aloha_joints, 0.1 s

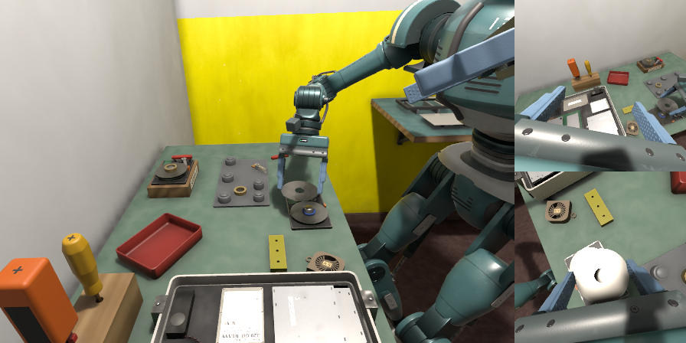R joints 47 38 -61 114 -122 72 3, 437 -52 71, 24 45 -86, 88 -47 0, 83. L joints 16 85 14 136 -98 58 6, 432 269 381, 81 -36 -46, -54 -78 -33, 110. Torso joints 388. Base. Camera 657 532 461, -17 -86 -49, -98 22 -3
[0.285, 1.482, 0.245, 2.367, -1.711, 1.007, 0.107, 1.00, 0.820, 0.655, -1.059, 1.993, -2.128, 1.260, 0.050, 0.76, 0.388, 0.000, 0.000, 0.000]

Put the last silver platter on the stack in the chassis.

[0.285, 1.485, 0.243, 2.367, -1.711, 1.005, 0.108, 1.00, 0.807, 0.593, -1.099, 1.982, -2.179, 1.257, 0.064, 0.67, 0.388, 0.000, 0.000, 0.000]
